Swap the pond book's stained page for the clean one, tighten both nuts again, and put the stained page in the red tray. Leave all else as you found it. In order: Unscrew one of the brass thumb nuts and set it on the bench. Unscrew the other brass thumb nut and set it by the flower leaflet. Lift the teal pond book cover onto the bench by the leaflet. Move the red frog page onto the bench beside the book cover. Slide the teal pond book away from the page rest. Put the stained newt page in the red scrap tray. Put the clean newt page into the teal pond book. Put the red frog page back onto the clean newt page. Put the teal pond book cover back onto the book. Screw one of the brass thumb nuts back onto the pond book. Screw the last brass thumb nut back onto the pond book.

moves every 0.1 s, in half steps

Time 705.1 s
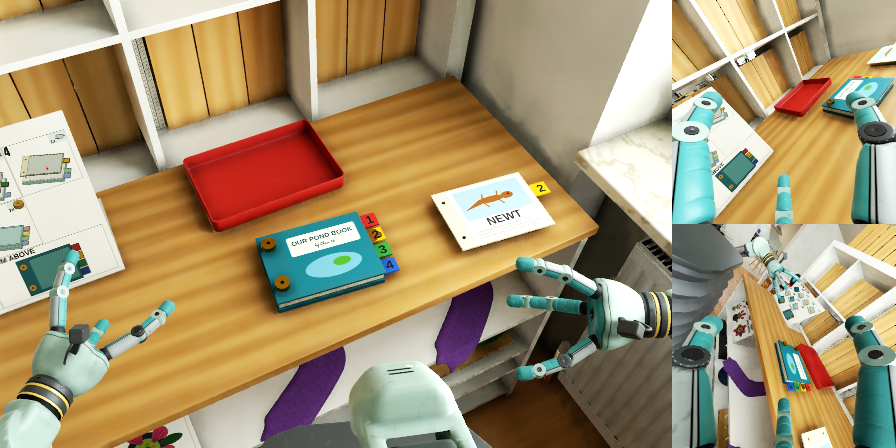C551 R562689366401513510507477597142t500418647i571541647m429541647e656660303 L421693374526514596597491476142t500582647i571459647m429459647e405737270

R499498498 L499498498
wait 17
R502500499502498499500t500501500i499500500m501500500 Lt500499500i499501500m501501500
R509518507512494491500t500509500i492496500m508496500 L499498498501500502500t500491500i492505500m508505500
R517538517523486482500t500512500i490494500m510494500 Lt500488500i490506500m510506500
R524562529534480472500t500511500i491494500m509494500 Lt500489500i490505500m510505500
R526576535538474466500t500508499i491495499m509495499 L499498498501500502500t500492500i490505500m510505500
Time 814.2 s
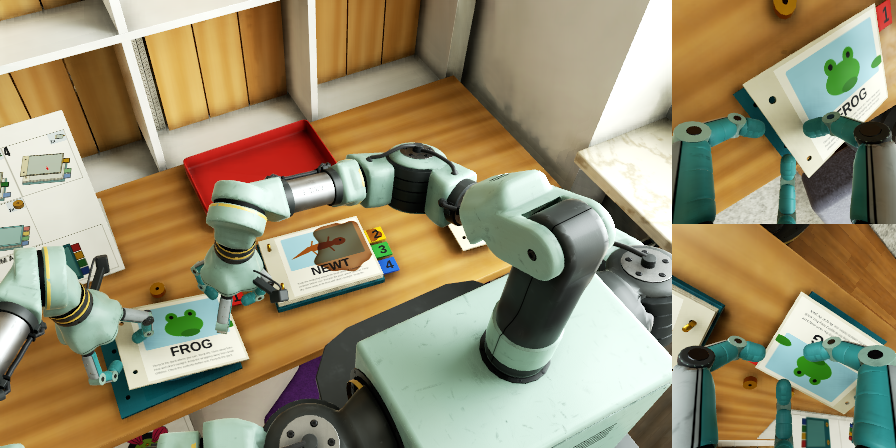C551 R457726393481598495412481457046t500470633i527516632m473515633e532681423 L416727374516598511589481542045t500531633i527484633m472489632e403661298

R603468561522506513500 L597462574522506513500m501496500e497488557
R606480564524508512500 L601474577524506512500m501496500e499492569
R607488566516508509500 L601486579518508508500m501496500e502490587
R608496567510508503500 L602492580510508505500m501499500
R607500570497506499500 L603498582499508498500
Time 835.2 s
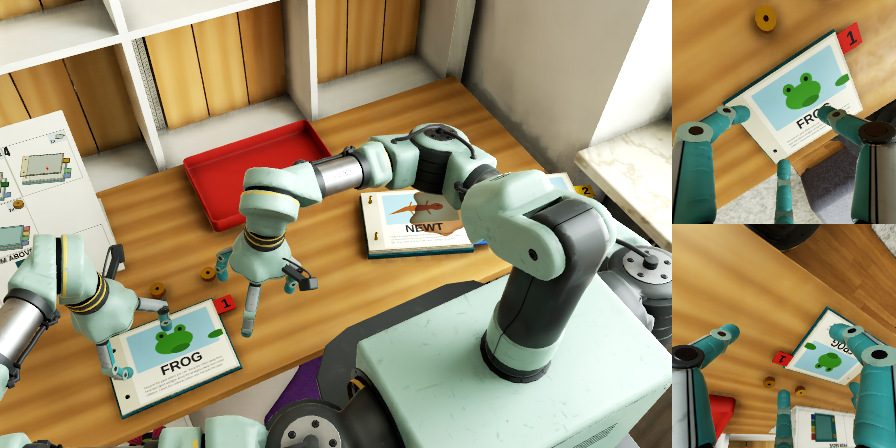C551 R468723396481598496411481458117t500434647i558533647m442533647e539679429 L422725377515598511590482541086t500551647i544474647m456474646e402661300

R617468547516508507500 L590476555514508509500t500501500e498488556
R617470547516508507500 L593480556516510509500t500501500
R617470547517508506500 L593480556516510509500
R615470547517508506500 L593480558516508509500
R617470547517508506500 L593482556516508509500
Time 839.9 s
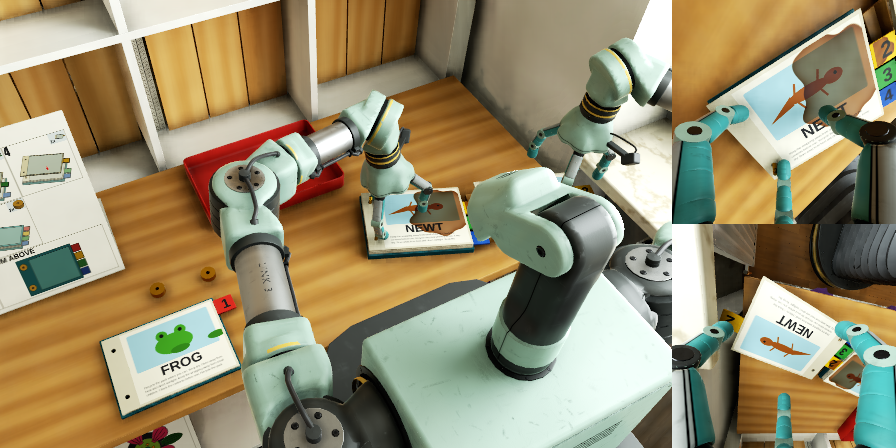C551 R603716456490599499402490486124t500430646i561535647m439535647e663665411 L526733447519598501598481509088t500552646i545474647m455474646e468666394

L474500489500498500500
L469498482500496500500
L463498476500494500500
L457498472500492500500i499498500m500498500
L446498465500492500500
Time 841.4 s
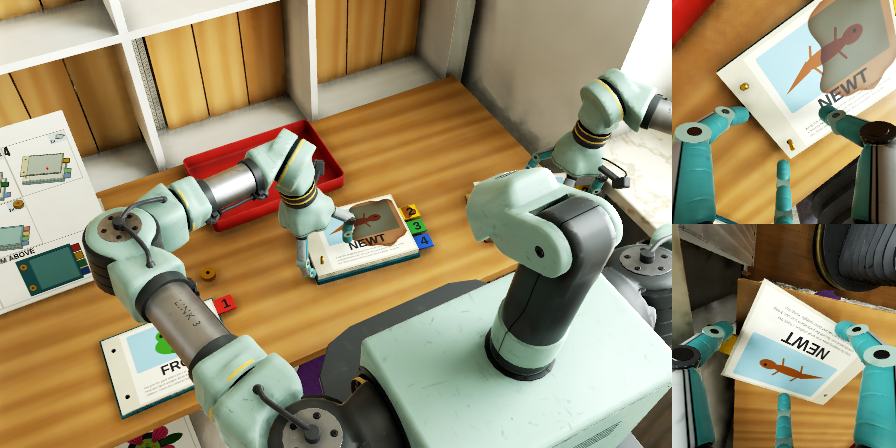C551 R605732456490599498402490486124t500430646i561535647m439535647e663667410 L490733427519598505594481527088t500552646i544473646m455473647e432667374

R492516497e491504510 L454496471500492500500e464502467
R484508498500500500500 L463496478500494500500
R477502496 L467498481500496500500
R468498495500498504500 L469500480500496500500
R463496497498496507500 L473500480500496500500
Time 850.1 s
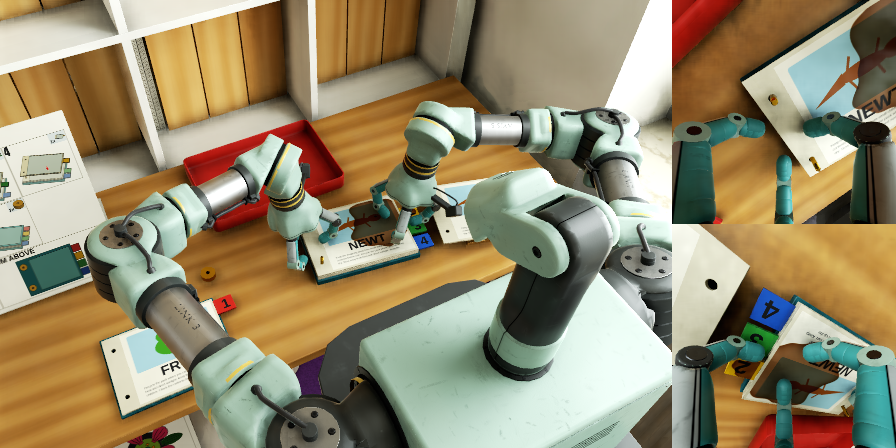C551 R528738443482598494407481468046t500469632i526516632m474515632e609683443 L486739431518598506593481531046t500531633i527485633m473484633e432670374

R484498493 L515496505
R482498492 L514498503
R480498488t500500501 L504498494
R476498482t500501501 L490498485
R468500472 L477498475
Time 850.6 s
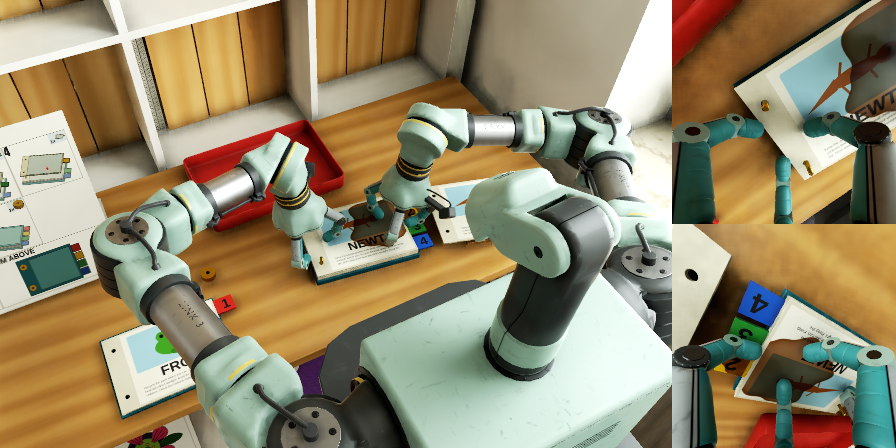C551 R525737442482598494407482469048t500466633i526516632m474515632e605683443 L487739432517598506593482531047t500531633i527483633m473483633e433670374

R461500466t500505500 L468498467i500502500m500502500
R457500461 L462498463
R454500460t500506499 L461498461499498498500i500503500m500503500
R454502460t500507499 L461498461
R454502460499498503500t500507499 L461498461
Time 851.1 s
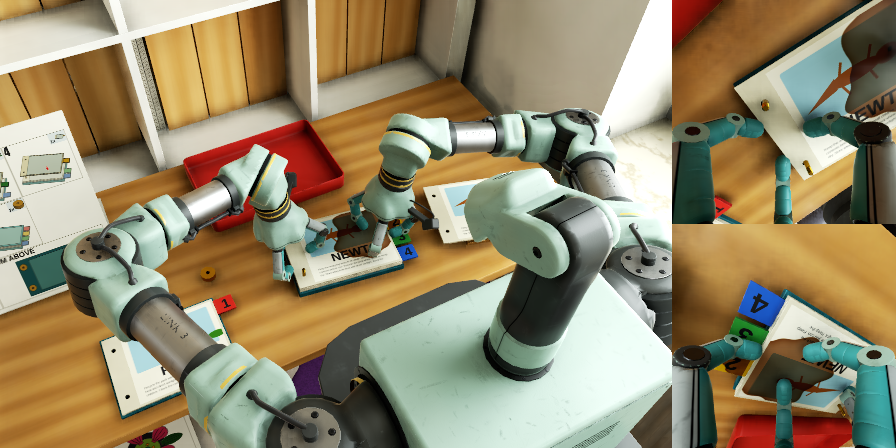C551 R517737435483598494407482469047t500466633i526516632m474515632e597684444 L479739425518598506593481532047t500531633i527483633m473483633e425670367

R455500462t500507499 L464498463i499503500
R458500463t500508498 L467498466m500504500
R464500467 L472498472i499504499
R470500473t500508498 L478498476m499504499
R480500482 Lm499505499
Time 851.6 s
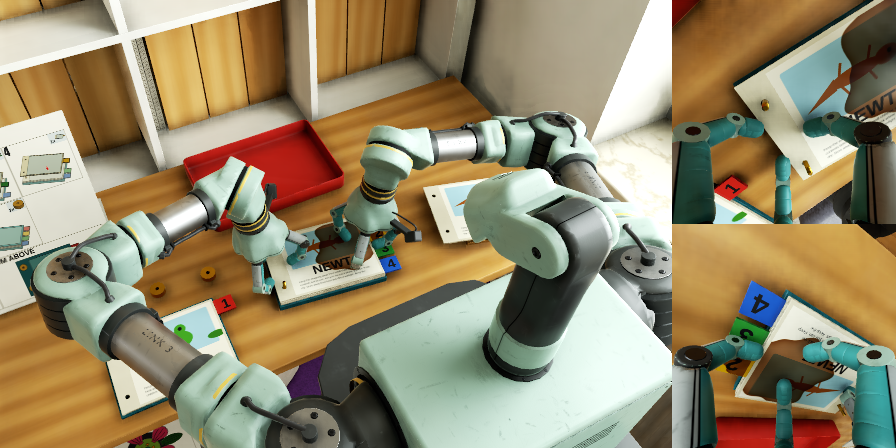C551 R510737429482598494407481468047t500467633i526516632m474515632e588686444 L472739419518598506593481532047t500531633i527483633m473483633e419669359

Rt500508498 Li499504499
R496500495t500508498
R499500498 L511498500
R499500498 Li499505499
Rt500508497 Lm500505499
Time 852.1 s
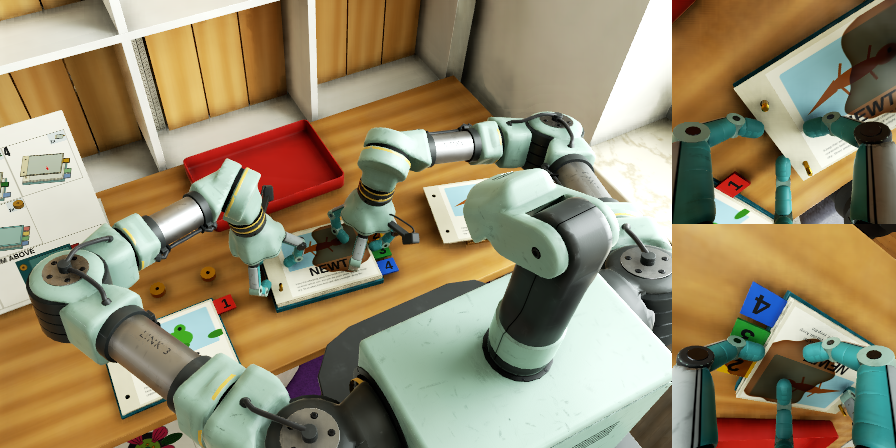C551 R509738428482598494407481468046t500469633i526516632m474515632e588686444 L471739418518598506593481532047t500531633i527484633m473483633e419669359

Lm500506499
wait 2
R497494497 L511492500m500507499
R497486499t500507498 L511484500i499506499
R499476498 L511476500
R499470496 L511468500
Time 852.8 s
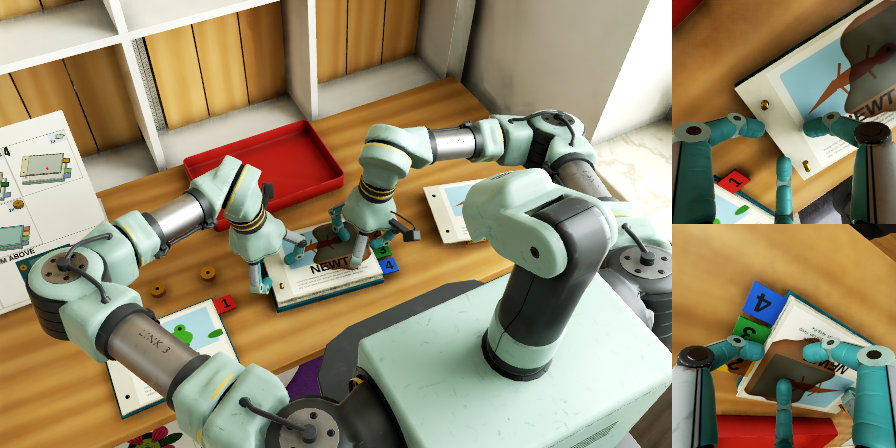C551 R509736428482598494407481468046t500469634i526516632m474515632e588685444 L471737418518598506593481532046t500531633i527484633m473484633e419668359

R496466495 L508466499
R496464495 L508464499
R494460496 L508462499
R496460495 L508462499
R496470495t500508497 L508470499m500506499
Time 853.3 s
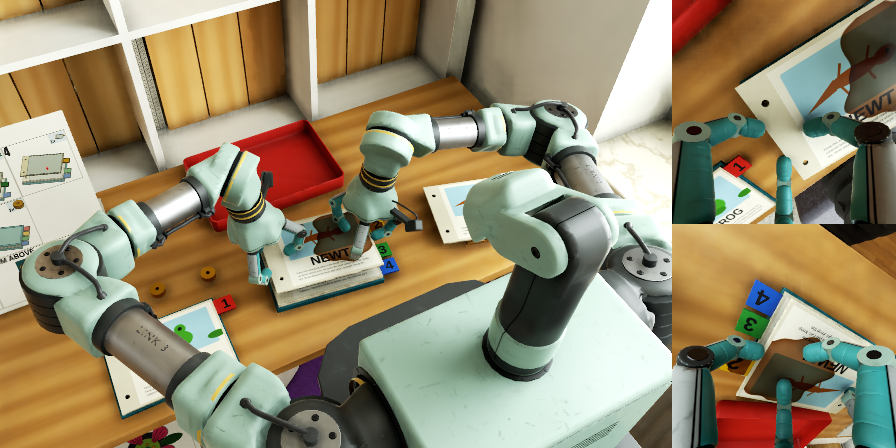C551 R509729428482598494407481468046t500468634i526516632m474515632e588681445 L471730418518598506593481532046t500531633i527485633m473484633e418664359

Rt500508497
hold
R495496498 Li500505499
Lm501506499
R494494500 L505496502
R487488511 L499488513
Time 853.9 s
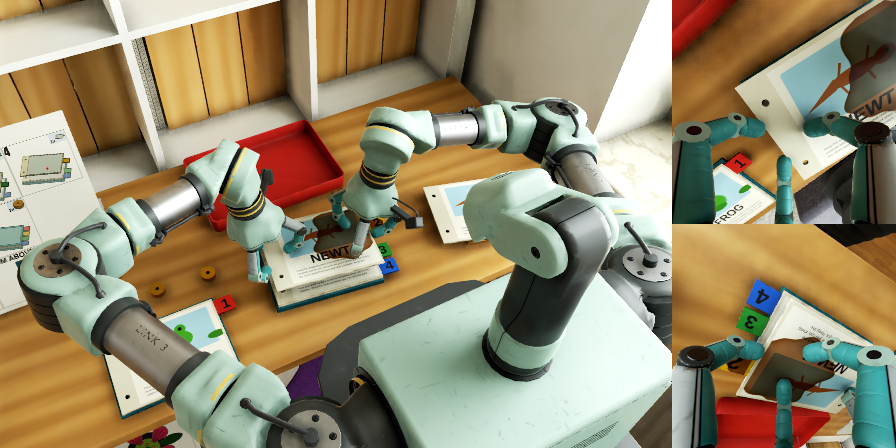C551 R509728428482598494407481468046t500468634i526516632m474515632e588680445 L471729418518598506593481532046t500531633i527485633m473485632e418663359

R477482528t500509497 L489482532503500501500
R461480554505496502500 L474480555507498502500
R451482577510494503500 L464484574510496503500i499504499
R440488594515492505500 L456490590514494503500
R437492602517490506500 L452494596516492502500
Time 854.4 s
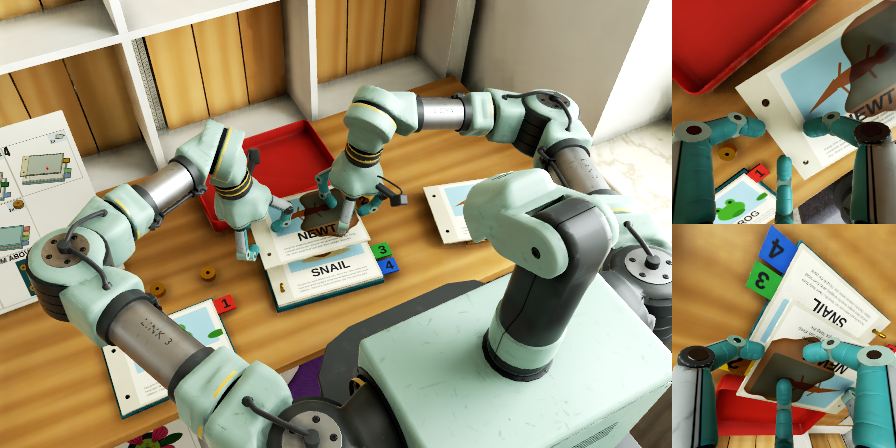C551 R502725441482598497408482465046t500468635i526516632m474515632e582676445 L464726430516598510592481534046t500531633i527485633m473485632e421661362

R434494605519490505500 L450496599519492504500
R432494606519490505500 L450498599519492504500m500505500
R432494606519490505500 L451498601519492505500i499503500
R434494605520490507500 L451498601519492505500
R438498599517490506500 L453500595519492504500i499503499
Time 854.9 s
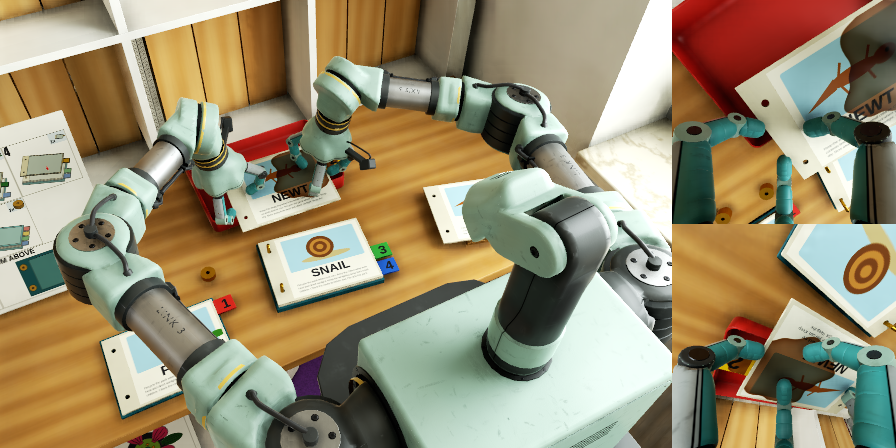C551 R488725465479597509411484457046t500468635i526516632m474515632e569672444 L451727452512596524590479537046t500531633i527485633m473485633e427663369

R442498589515492505500 L459502587516494502500m501505499
R451500568 L469504570511496502500
R464500546 L480502553i500503499
R478500521503498503500 L492500529
R490498506
